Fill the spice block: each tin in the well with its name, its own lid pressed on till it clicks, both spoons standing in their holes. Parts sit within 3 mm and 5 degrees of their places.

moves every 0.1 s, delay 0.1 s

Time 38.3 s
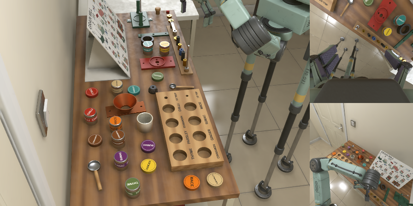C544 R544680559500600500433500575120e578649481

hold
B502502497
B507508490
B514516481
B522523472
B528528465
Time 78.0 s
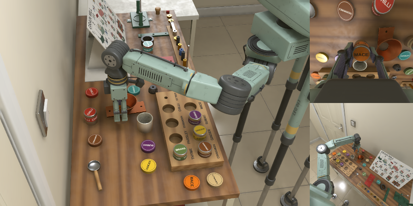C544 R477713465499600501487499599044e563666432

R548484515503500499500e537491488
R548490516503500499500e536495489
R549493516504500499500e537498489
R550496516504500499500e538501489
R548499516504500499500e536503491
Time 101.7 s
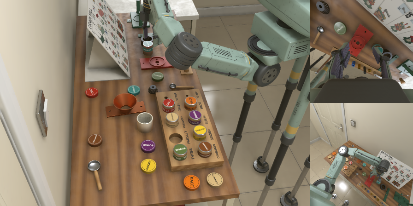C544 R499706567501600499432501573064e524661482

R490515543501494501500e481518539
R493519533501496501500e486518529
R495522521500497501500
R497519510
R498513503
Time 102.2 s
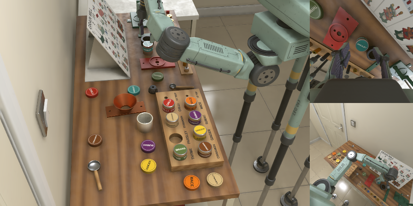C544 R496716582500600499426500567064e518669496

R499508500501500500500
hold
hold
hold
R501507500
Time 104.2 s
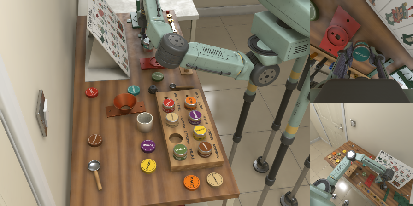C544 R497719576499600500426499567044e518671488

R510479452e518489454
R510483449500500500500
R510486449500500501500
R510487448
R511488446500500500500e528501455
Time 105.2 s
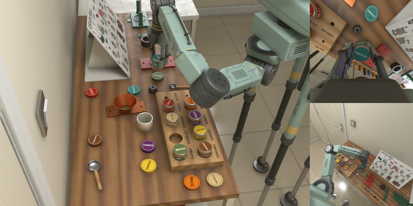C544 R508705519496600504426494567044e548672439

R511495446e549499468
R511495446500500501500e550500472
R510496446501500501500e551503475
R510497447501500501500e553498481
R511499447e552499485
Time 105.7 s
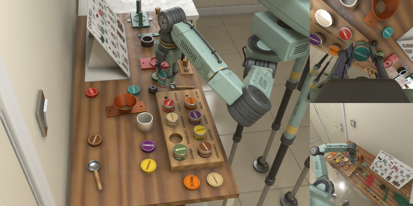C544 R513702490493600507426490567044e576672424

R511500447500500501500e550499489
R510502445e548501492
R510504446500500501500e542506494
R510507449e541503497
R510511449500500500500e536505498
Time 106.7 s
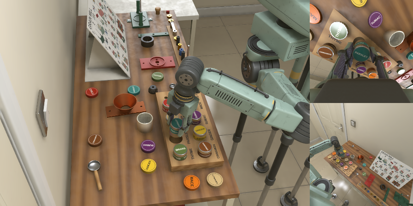C544 R522715444492599508427488567044e611682418

R499508501
hold
hold
hold
R500501500500499501500
R500503499
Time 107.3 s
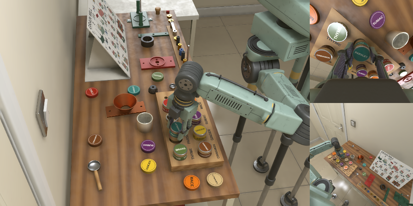C544 R521718444491599508427488567044e611683418

R501505499
R501505500
R501503500
R502501498
R502501498499500499500
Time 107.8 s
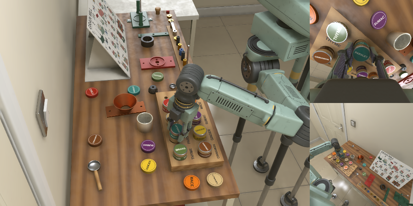C544 R522720444491599508426487567044e612685417

R500501500497500497500
R498502502496500495500
R497504502495500495500
R498505502496500496500
R499505501497500497500
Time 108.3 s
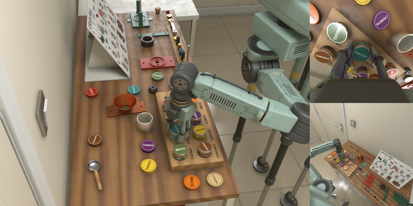C544 R521721444498600501426498567044e607681418

R499505501
R499505501
R499505500
R500506500
R500505500
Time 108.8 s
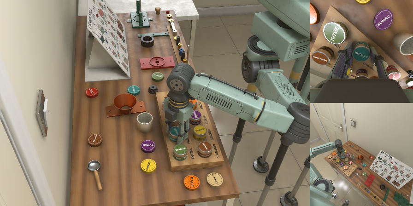C544 R521724445499600500426499567044e606682418

hold
hold
R500500500500500500510
hold
hold
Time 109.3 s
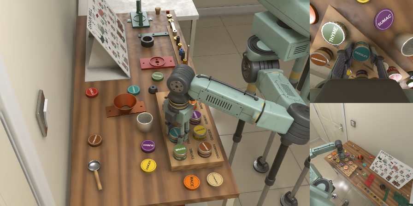C544 R521725445499600500426499567052e606682417

hold
hold
R500495500
R499487500
R496478499e494486503
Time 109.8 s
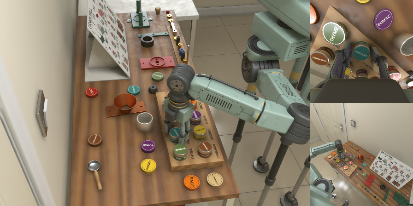C544 R521722445499600500426499567055e606681418

R491473498500500500516e489482504
R477478497e477484504
R462491495
R457504493
R460513494
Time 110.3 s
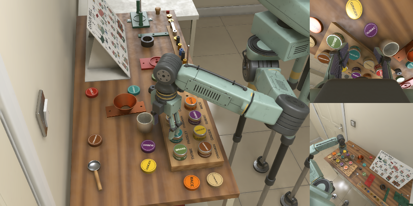C544 R507715443500600500426499567070e592675420

R469519495
R482523497
R492521499e496507499
R498515500
R500507500
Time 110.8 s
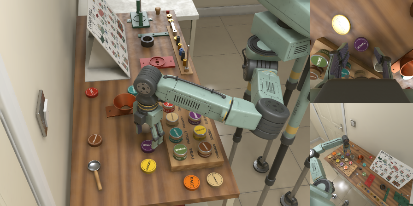C544 R497725441500600500426500567071e584679420

hold
hold
R500507500500500499500
R501514500
R500516500
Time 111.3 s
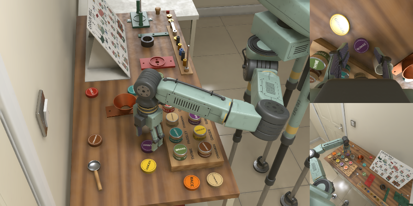C544 R497728441500600500426500567070e584681419

R500515500
R500513500
R500510500500500500470
R500505500
R500503500
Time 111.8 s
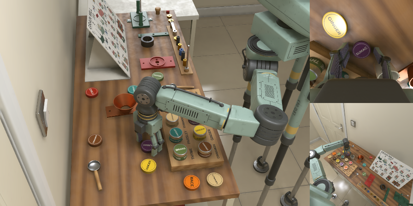C544 R497734441500600500426500567063e584685419

hold
hold
hold
R500491500
R501481500e501488502
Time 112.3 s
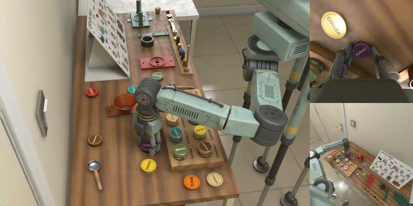C544 R497733441500600500426500567050e584685419

R505471502500500501500e504482503
R510463505501500501500
R518461510502500502500
R526462514503500503500
R534465517503500503500e531488500
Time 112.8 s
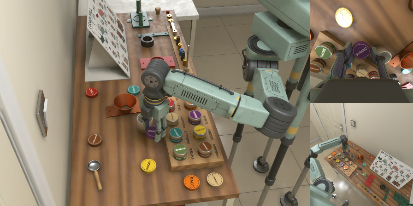C544 R505715445496600502426496567050e591677419

R539470520504501503500e536492500
R541479522504501503500e538498500
R543486522504500503500e539503501
R544496523504500502500e539508501
R540506521503500501500
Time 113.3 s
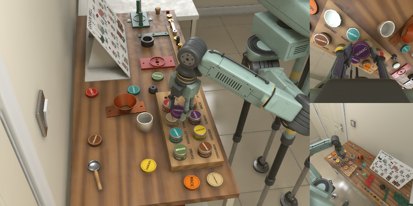C544 R527704456490599508427487567050e612676420

R530516516502500501500
R517523509
R507521504502500500500
R502515501
R501508500
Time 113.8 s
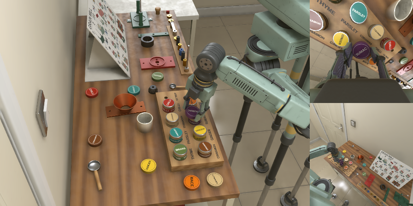C544 R536713461488599511427484567050e621684419

hold
hold
hold
R505502504
R509505509
R509506509
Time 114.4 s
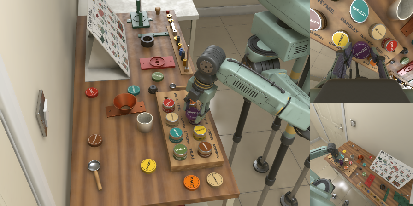C544 R538715462488599510427484567050e623685419

R507505507
R504504504
R501504501
R500504500
R499503501
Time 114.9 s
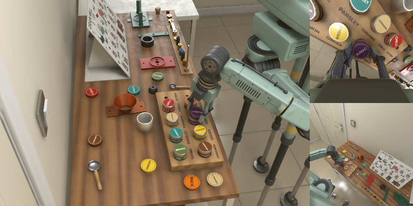C544 R540717465488599510427484567050e624686419

R498501501
R498501502499500499500
R498501502497500497500e492488500
R498502501495500495500
R499502501494500493500
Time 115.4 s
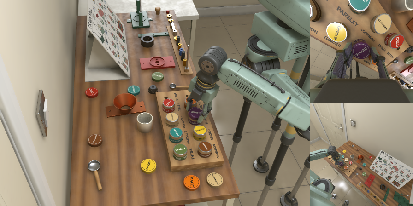C544 R540718466491599507427489567050e620682419

R499503501494500493500
R500503500496500496500
R500502499498500498500
hold
R500500500
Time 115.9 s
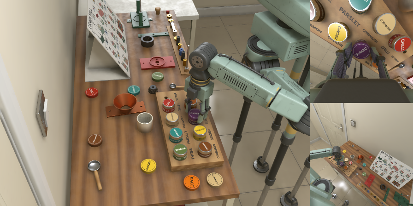C544 R539720466500600500426500567050e615677420

hold
hold
R500503500
R500506500
R500508500
R500509500
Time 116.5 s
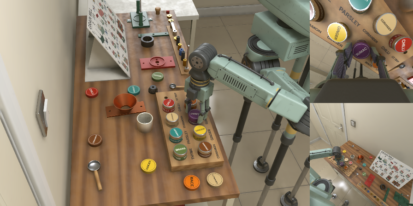C544 R539720466500600500426500567050e615678419

R500509500
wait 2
R500504500
R500500500500501499510
hold
R500500500500500500500
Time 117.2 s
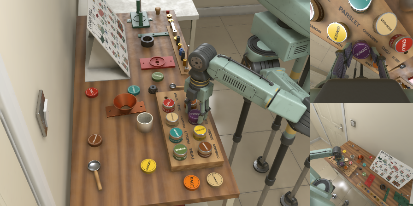C544 R539720466501600500426501568057e615677419

hold
R500498500
R500492500
R501485498500500500510e503491503
R503483487500499500500e512488506
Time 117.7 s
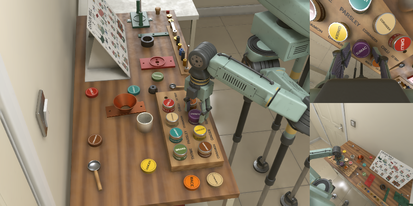C544 R539717465500600500426500568062e615676420

R506484474e524485509
R508488462500498500500e526494508
R509492455500497500500e527500507
R510496452500496500500e528494511
R510497453499495500500e524493511
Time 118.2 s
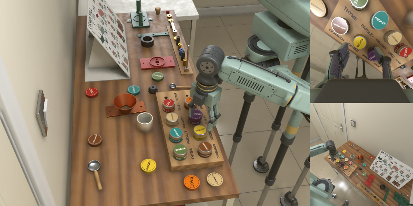C544 R544711445500600501423500564070e629672425

R511499453499495500500e518502506
R510503452499495500500e513508502
R510506451499495500500e510509501
R510509453499495500500e510501504
R509514459499496500500e509495506
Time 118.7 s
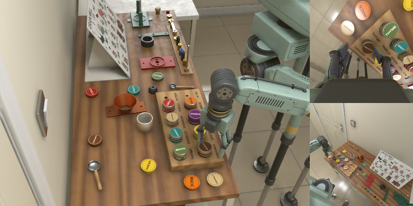C544 R549713419500600501417500557070e637674427

R508518464499497500500e506500503
R505522473e504508499
R502523484499499500500
R501519494
R500513499
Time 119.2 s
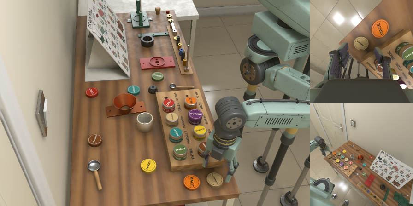C544 R552724407500600500416500554070e639677427

hold
R499501501
hold
R500500500
R500501500
R499507500
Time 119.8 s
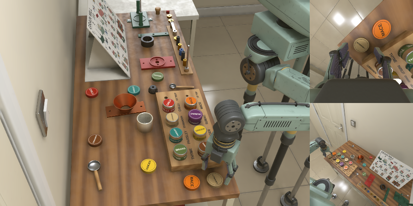C544 R551725407500600500416500554070e639678426

R499512500500499500500
R499515500
R500516500
R500513500
R500510500500500500470e501502500
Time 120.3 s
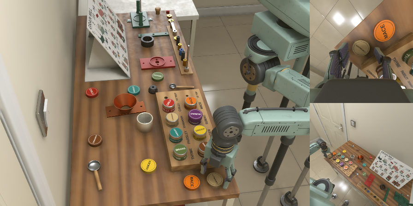C544 R551732407500600500415500553070e639682426

R500506500
hold
hold
R500500500
hold
